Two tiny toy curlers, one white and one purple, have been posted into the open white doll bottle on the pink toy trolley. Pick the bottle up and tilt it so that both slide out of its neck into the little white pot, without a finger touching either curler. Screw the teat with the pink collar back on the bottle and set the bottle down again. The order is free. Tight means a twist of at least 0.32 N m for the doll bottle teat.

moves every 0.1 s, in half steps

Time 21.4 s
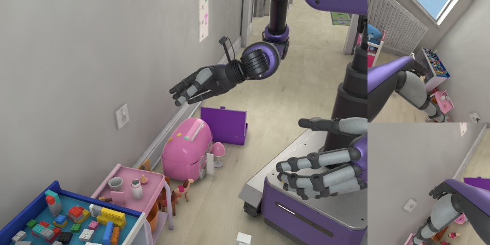C531 R490630522415548477488524596168t526482716i537682718m507683719r478684713l451681680e612609606 L569612404421531553552487585168t526518716i537318718m507317719r478316713l451319680e762615420

R502498500 L502498500
hold
Ri501500500m501500500r500482502l500496502
Ri503500500m502500500r501428488l503461511 L500498502
Ri504500500m503500500r503397448l510407492
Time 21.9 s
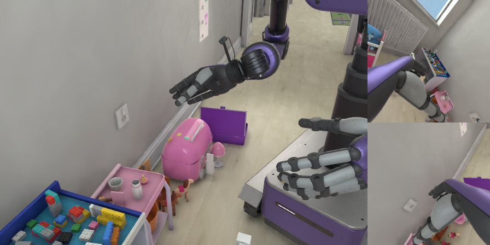C531 R490630522415548477488524596168t526482716i538682718m508683719r478656714l452670685e612609606 L569612404421531553552487585168t526518716i537318718m507317719r478316713l451319680e762615420

Rm503500500r504413407l513394444
Rr504460420l509433421
Rl502481438
R500500502r500500490l500501476
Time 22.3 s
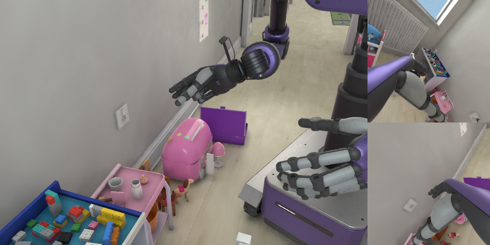C531 R490630522415548477488525596168t526481716i541682718m511683719r482570620l463566615e612609606 L569612404421531553552487585168t526518716i537318718m507317719r478316713l451319680e762615420

Rr500500497l500503492
Rr500501497l501502495
Li501500500m501500500r500518502l500504502
Rl501500497 Li503500500m502500500r501572489l503539511
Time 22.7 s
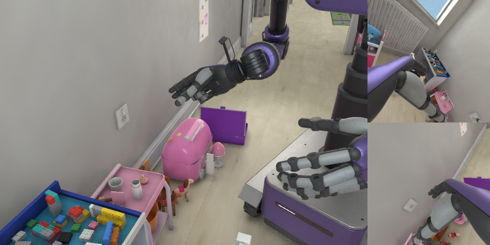C531 R490630522415548477488524596168t526481716i541682718m511683719r483570616l462569606e612609606 L569612404421531553552487585168t526518716i537318718m507317719r478320713l451320681e762615420

Li504500500m503500500r503603448l510593492
Lm503500500r504587407l513606444
Lr503540419l509568421
Lr502507457l502519438
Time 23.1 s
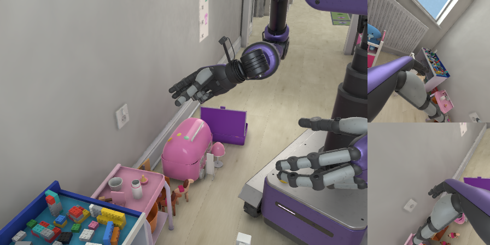C531 R490630522415548477488524596168t526481716i541682718m511683719r483571615l463569604e612609606 L569612404421531553552487584168t526519716i541318718m511317719r482430628l463435634e762615420

Ll500499476
Rt500501500i501498501m500499500 Lt500499500i501502501m500501500r501500497l501498490
R500500498502500502500t500509502i501488501m500491500 Lt500491502i501512501m500509500r500500498l501498494
R498500489503500507500t500514502i500485501m500488500 Lt500486502i500515501m500512500
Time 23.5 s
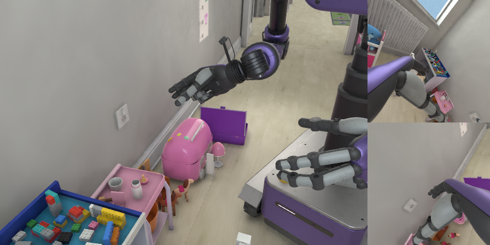C531 R490630521415548478488524596168t526483716i542678720m511681719r483571615l463569604e611609606 L569612404421531553552487585168t526517716i542322720m511319719r483430616l463432606e762615420

R495502479504500513500t500514501m500488500 Lt500486501m500512500
R493508468509500520500i500490499m500488500 Li500510499m500512500
R490510460515498523500i500489500m500488500 Li500511500m500512500
R488510451518494525500i500488500m500488500 Li500512500m500512500
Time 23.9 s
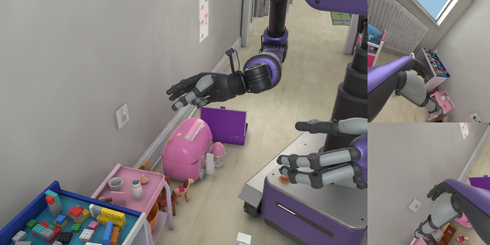C531 R488631515409537481485514598137t527499720i541661719m511664719r483571615l463569604e609612600 L569612404421531553552487585137t526501720i541339719m511336719r483430616l462431604e762615420

R486510451522492524500t500503498i500487500m500488500 Lt500498498i500513500m500512500
R485512453525490520500t500510500i500488500m500488500e450518470 Lt500490500i500512500m500512500
R485512455526486516500t500512500i500488500m500488500 Lt500488500i500512500m500512500
R487512457526484512500t500511500i500488500m500488500 Lt500489500i500512500m500512500
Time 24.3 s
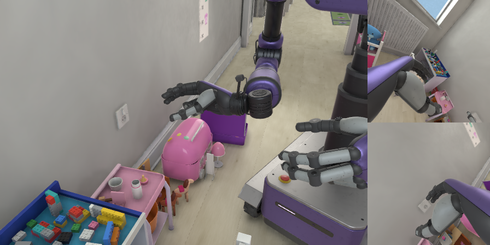C531 R484633504405524481479490597114t527506718i541645719m511649719r483571615l463569604e600616594 L569612404421531553552487585114t526494718i541355719m511352719r483430616l462431604e762615420

R486512459529484509500t500511500i500488500m500488500 Lt500489500i500512500m500512500
R484512461529484507500t500511500i500488500m500488500 Lt500489500i500512500m500512500
R484514459530482503500t500511500i500488500m500488500 Lt500489500i500512500m500512500
R484514461532482501500t500511500i500489500m500488500e453502501 Lt500489500i500511500m500512500
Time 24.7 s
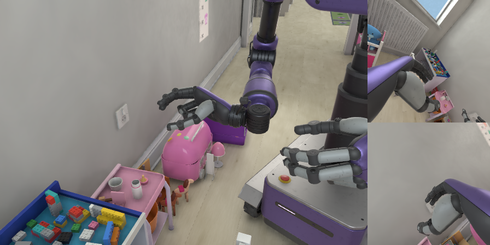C531 R481636494405523477470466589085t527520718i541630719m511633719r483571615l463569604e592617592 L569612404421531553552487585085t526480718i541371719m511367719r483430616l462431604e762615420

R484516461531482499500t500511500i500495500m500489500e453500503 Lt500489500i500505500m500511500
R482518459531482497500t500511500i500496500m500495500e457498501 Lt500489500i500504500m500505500
R482520459532482493500t500511500m500497500e462498500 Lt500489500m500503500
R483520457530482489500t500512500e464498500 Lt500488500
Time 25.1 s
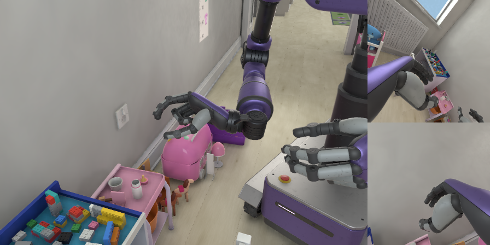C531 R477640484409531473460445574064t527533718i541622719m511624719r483571615l463569604e584617593 L569612404421531553552487585064t526467718i541378719m511377719r483430616l462431604e762615420

R481522456531482487500t500504499i500497499m500496499e464498500 Lt500496499i500503499m500503499r500500499
R481524456529482484500t501513498i499492499m500492498r500500496l500500496e466498497 Lt501487498i499508499m500508498r500499496l501500496
R481526456527484482500t500502500i500499500m500499500r500499500l500499500e467500493 Lt500497500i500501500m500501500r500499500l501500500
R481524454528484480500t500512498i500497499m500497499r500500497l501500498e466500486 Lt500488498i500503499m500503499r500499498l501500498
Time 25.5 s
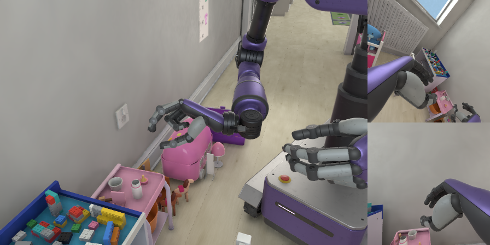C531 R473647474416546472446435554046t527545717i541617719m511617718r483570613l462569602e577616592 L569612404421531553552487585046t527455717i541383719m511383718r483429613l463431602e762615420

R481526454526486478500t499497501i501505501m500505501r500500503l501500502e468502483 Lt499503501i501495501m501495501r500500503l500500502
R481526456522486477500
R484524461514490476500
R487520468505496479500
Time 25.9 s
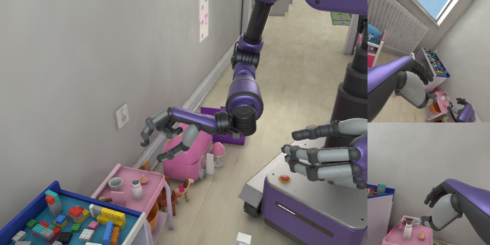C531 R469655464427564475432438538053t526543717i542621720m511622719r483570616l463569604e572617588 L569612404421531553552487585053t526457717i542379720m511378719r483429616l463431604e762615420

R492514476493502481500
R494510489482510483500
R497504493476514486500
R499502496473518490500
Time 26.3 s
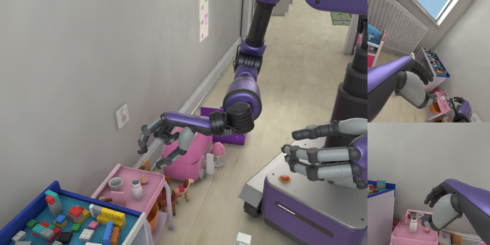C531 R467658460435570472427452549053t526542718i542621720m511622719r483570616l463569604e575620581 L569612404421531553552487585053t526458718i542379720m511378719r483429616l463431604e762615420

R501504496471520489500
R499504496471520489500e520512453
R499504496471520489500
R499504496472520487500e488506464
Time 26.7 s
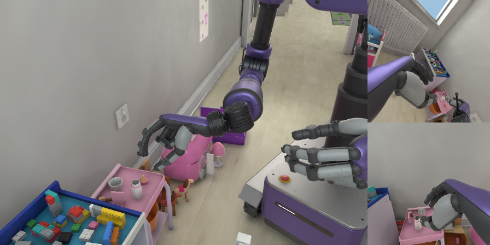C531 R466659458436569466433471568053t526542718i542621720m511622719r483570616l463569604e581622573 L569612404421531553552487585053t526458718i542379720m511378719r483429616l463431604e762615420

R501506496474518488500e475504470
R496506497476518488500e479504468
R495512493478516488500e470502471
R489518492481512491500e470502471
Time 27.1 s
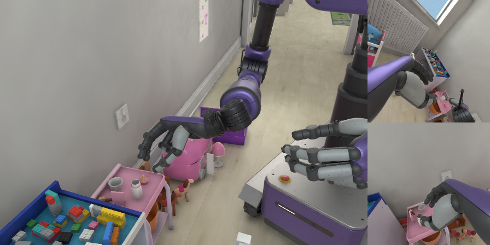C531 R466661457437566461442493581053t526542718i542621720m511622719r483570616l463569604e577622569 L569612404421531553552487585053t526458718i542379720m511378719r483429616l463431604e762615420

R485526492489508492500e483504469
R485528490495504495500e487504469
R487524492498502498500
R490520496
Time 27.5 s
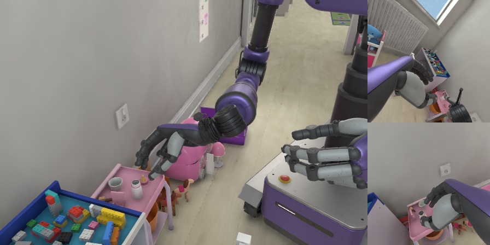C531 R462668454437566459446500584053t526542718i542621720m511622719r483570616l463569604e575623565 L569612404421531553552487585053t526458718i542379720m511378719r483429616l463431604e762615420

R496508497
R500502500
hold
hold
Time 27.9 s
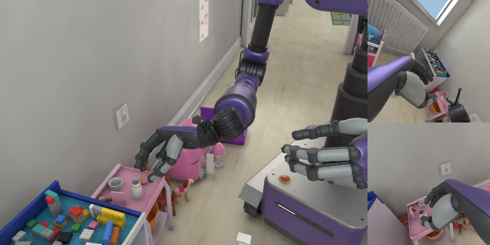C531 R462669454437566460446500584053t526542718i542621720m511622719r483570616l463569604e575623565 L569612404421531553552487585053t526458718i542379720m511378719r483429616l463431604e762615420

hold
hold
hold
R502496500 L504498503
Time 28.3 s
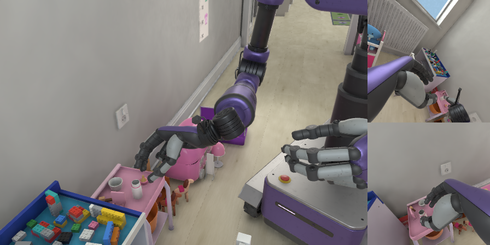C531 R462669454437566460446500584053t526542718i542621720m511622719r483570616l463569604e575623565 L569612404421531553552487585053t526458718i542379720m511378719r483429616l463431604e762615420

hold
hold
R500498500
hold
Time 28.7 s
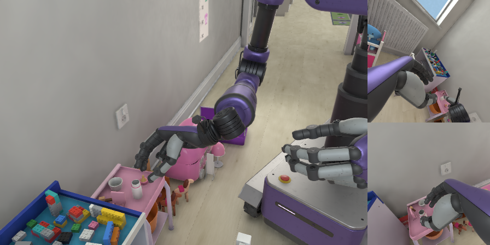C531 R462669454437567460446500584053t526542718i542621720m511622719r483570616l463569604e575623565 L569612404421531553552487585053t526458718i542379720m511378719r483429616l463431604e762615420

R500498500t500503500i500497500m500496500
R496504499t500505500m500499500r500500499l500500499
R492512497t500503500m500497500r500501500l500499500
R485522493t500505499i500497499r500500499l500500499
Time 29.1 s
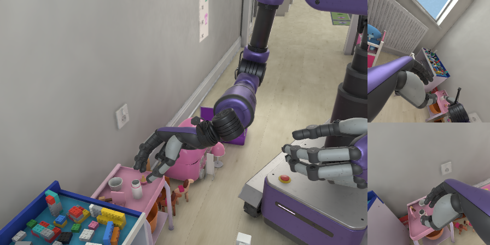C531 R461671453437566460446500584047t526546718i542619720m511620719r483570615l463568604e575623564 L569612404421531553552487585053t526458718i542379720m511378719r483429616l463431604e762615420

R481530491t500499500i500499500r500500501l501500501
R477536490498500500500i500501500
R480536489i500501500
R483528491e478498474
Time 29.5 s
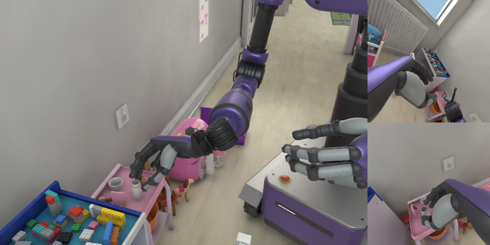C531 R456679451437566459446500584047t526546717i542618719m511619719r483570616l463568605e572623560 L569612404421531553552487585053t526458718i542379720m511378719r483429616l463431604e762615421

R489520494t500504500i500495500m501496500
R492512497i500496500
R496506497t500505500i500496500m500496500
Rt500504500i500495500m500496500
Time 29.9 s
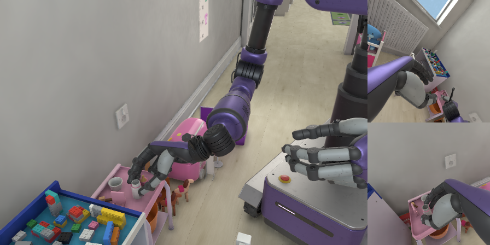C531 R454682450437566459446500584039t526550717i542614719m511615719r483570616l463568605e570623558 L569612404421531553552487585053t526458718i542379720m511378719r483429616l463431604e762615420

R502500500t500503500m500496500
Rt500504500i500495500m500495500
Rt500504500i500495500m500495500
R500496500t500504500i500495500m500495500
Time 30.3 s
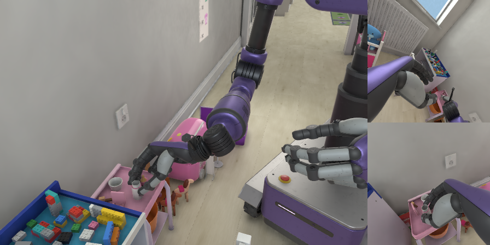C531 R454683449437566459446500584030t527553718i542609719m511610719r483570616l463568605e571623558 L569612404421531553552487585053t526458718i542379720m511378719r483429616l463431604e762615420

R500492500t500501500i500499500m500499500
R500484500t500508498i499498499m500498499r500500497l500500498
R500470502t501514496i499495498m499495497r500500495l501500495
R500458502502500500500t501517495i499493498m499493497r500500495
